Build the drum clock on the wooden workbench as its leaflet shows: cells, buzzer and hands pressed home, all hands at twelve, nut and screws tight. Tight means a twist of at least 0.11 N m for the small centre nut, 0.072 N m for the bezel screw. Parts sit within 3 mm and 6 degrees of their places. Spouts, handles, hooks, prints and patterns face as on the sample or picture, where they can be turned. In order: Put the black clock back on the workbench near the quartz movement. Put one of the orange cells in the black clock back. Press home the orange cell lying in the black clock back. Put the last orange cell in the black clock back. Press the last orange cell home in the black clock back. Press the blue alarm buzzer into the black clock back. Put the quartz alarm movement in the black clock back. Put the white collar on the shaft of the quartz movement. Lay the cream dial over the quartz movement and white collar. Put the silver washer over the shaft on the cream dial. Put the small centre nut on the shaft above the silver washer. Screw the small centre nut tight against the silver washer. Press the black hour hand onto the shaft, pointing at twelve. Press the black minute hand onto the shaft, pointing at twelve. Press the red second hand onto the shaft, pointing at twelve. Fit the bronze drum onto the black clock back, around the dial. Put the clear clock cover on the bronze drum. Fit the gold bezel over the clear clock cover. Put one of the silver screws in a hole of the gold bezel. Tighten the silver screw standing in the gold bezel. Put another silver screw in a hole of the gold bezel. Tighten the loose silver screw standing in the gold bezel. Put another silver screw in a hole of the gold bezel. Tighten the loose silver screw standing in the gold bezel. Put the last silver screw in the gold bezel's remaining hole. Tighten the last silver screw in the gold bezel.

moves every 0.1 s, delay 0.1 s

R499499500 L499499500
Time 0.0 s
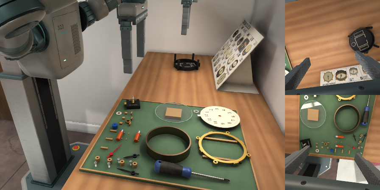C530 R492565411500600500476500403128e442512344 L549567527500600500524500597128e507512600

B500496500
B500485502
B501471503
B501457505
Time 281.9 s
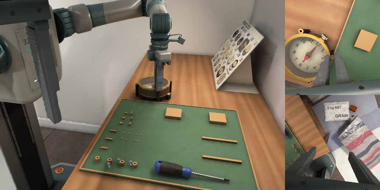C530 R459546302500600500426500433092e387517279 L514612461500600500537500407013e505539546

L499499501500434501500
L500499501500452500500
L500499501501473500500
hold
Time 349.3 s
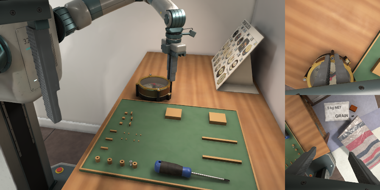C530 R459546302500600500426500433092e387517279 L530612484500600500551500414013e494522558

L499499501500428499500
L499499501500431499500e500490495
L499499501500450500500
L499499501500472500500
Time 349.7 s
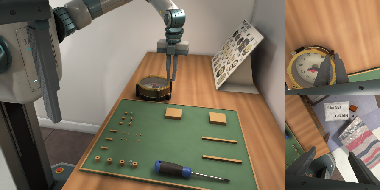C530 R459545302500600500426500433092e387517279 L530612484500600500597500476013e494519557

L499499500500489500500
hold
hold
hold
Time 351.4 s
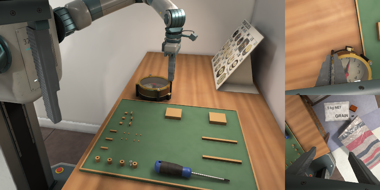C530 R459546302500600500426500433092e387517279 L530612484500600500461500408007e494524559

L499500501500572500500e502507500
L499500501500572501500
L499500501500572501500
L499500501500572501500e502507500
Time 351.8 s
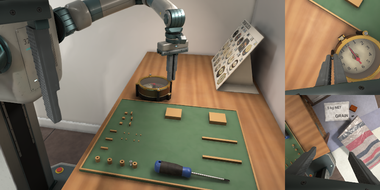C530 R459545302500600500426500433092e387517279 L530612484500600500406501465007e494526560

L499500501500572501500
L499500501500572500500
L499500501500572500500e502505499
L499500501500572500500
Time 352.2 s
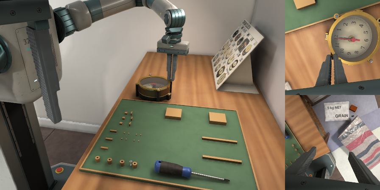C530 R459546302500600500426500433092e387517279 L530612484500600500410500544007e495528560

L499500501500572500500
L499500501500572501500e502505499
L499500501500572501500
L499500501500572500500
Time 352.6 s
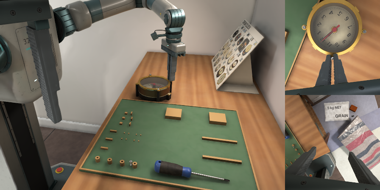C530 R459546302500600500426500433092e387517279 L530612484500600500470500595007e495530561

L499500501500572500500e502504498
L499500501500568500500
L499500501500549500500
L499500501500527500500
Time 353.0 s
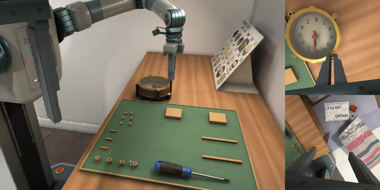C530 R459546302500600500426500433092e387517279 L530612484500600500547500589007e495531561

L499500501500511500500
hold
hold
hold
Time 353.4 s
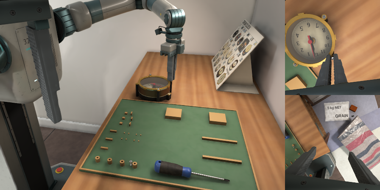C530 R459546302500600500426500433092e387517279 L530612484500600500560500580007e495532561

hold
L499500501500477500510
L499500501500455500506e501498498
L499500501500437500500
L500499500500431500500e501494497
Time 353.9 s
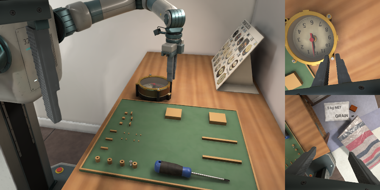C530 R459546302500600500426500433092e387517279 L530612484500600500543500590016e495532561

L499499500500429500500
L499499500500429500500
L499499501500429499500e500494498
L500499501500429499500
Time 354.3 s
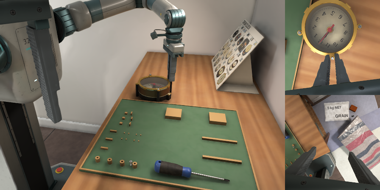C530 R459545302500600500426500433092e387517279 L530612484500600500467500594013e495530560

L500499501500428500500
L499499500500428500500e501494496
L499499500500428500500
L499499500500429499500
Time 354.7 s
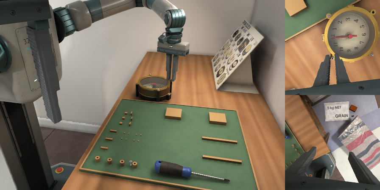C530 R459546302500600500426500433092e387517279 L530612484500600500409500541013e495529560

L499500501500429499500e500493497
L499499501500429499500
L499499501500428500500
L499499501500428500500e500494498
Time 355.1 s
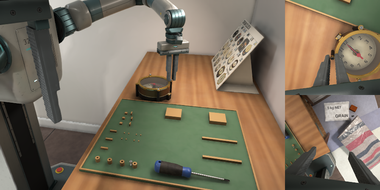C530 R459546302500600500426500433092e387517279 L530612484500600501407500463013e495526559

L500499501500428500500
L500499501500429499500e500492497
L499500501500429499500
L499500501500429499500e500492496
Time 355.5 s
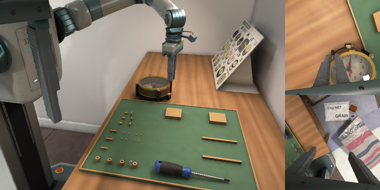C530 R459545302500600500426500433092e387517279 L530612484500600500462500407013e494524559

L499500501500428500500
L499499500500428500500
L499499500500428500500e500491496
L499499501500429500500
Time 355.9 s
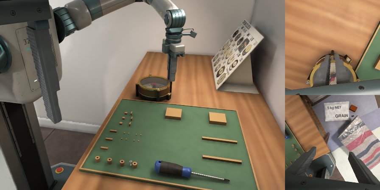C530 R459546302500600500426500433092e387517279 L530612484500600500541500409013e494522558

L499499501500429499500
L499499501500432499500e500491495
L499499501500451500500
L499499501500472500500
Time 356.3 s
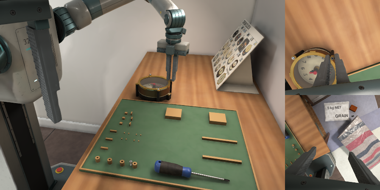C530 R459545302500600500426500433092e387517279 L530612484500600500594500465013e494519557

hold
hold
hold
hold
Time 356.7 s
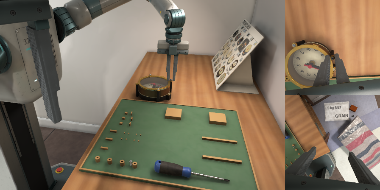C530 R459546302500600500426500433092e387517279 L530612484500600500599500489013e494518557

L499500500500523500487
L499500500500545500500
L499500501500563500500e502508501
L499500501500569500500
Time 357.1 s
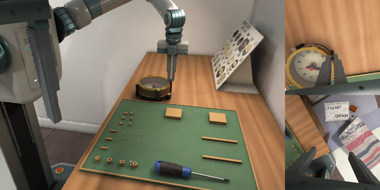C530 R459546302500600500426500433092e387517279 L530612484500600500595500470008e494519557

L499500501500571500500
L499500501500571501500
L499500501500572501500e502508502
L499500501500572501500
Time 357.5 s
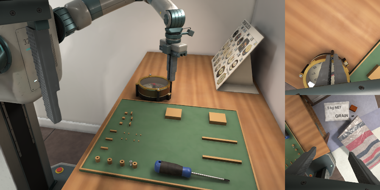C530 R459546302500600500426500433092e387517279 L530612484500600500546500411008e494522558

L499500501500572500500
L499500501500571500500e502507500
L499500501500571500500
L499500501500571500500
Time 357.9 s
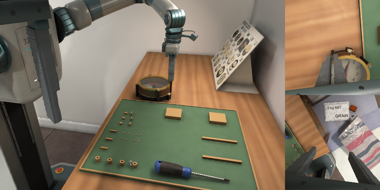C530 R459546302500600500426500433092e387517279 L530612484500600500468500405008e494524559

L499500501500572500500e502507500
L499500501500572501500
L499500501500572501500
L499500501500571501500e502507500
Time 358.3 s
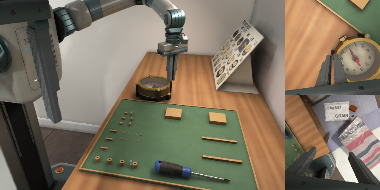C530 R459545302500600500426500433092e387517279 L530612484500600500409501458008e495526560

L499500501500571500500
L499500501500571500500e501504500
L499500501500572500500
L499500501500572500500
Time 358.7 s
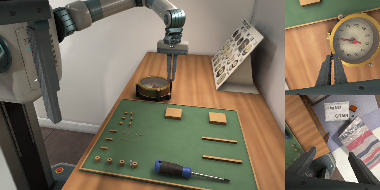C530 R459546302500600500426500433092e387517279 L530612484500600500407500535008e495529560

L499500501500572501500e502505499
L499500501500572501500
L499500501500571501500
L499500501500571500500e502505498
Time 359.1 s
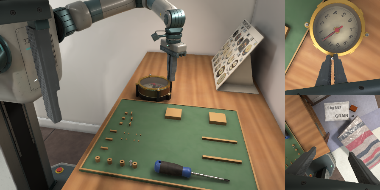C530 R459545302500600500426500433092e387517279 L530612484500600500461500592008e495530561

L499500501500571500500
L499500501500568500500
L499500501500550500500
hold
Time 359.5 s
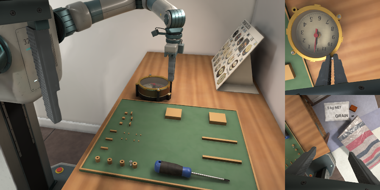C530 R459546302500600500426500433092e387517279 L530612484500600500539500592008e495532561

hold
hold
hold
hold
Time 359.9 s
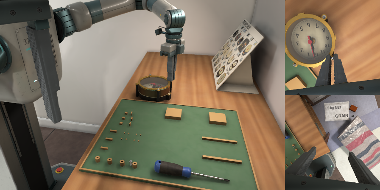C530 R459546302500600500426500433092e387517279 L530612484500600500560500580008e495533561

L499500501500478500510e501495497
L499500501500456500505
L500499500500438500500
L500498500500431500500
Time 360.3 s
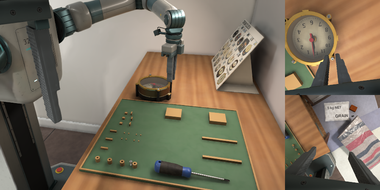C530 R459545302500600500426500433092e387517279 L530613484500600500535500593013e495532561

L500498500500429499500e501494497
L499499501500429499500
L499499501500429499500
L499499501500429500500e500494498
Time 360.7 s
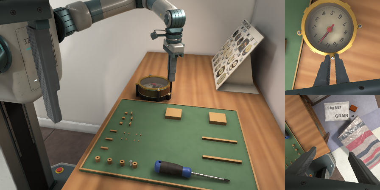C530 R459545302500600500426500433092e387517279 L530612484500600501468500595013e495530560

L499499501500429500500
L499499501500428500500
L499499500500428499500e500494498
L499500500500428499500
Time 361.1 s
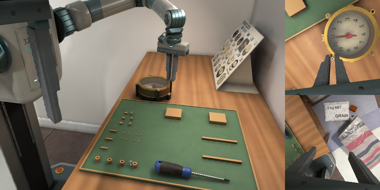C530 R459546302500600500426500433092e387517279 L530612484500600501409500543013e495529560

L499499500500429499500e500493498
L499499500499429500500
L499499501499429500500e500493497
L499500501500429500500
